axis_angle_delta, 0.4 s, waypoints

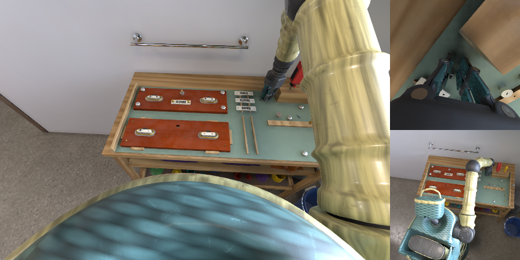R 886 -217 30, 0 1 -100, -81 -59 -1, 18. Base. Camera 120 16 700, 55 13 -82, 22 -97 0

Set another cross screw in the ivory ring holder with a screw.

position: 0.1 0.0 -0.4; rotation: 0.01 -0.98 0.21 0.1
base: 0.0 0.0 0.0
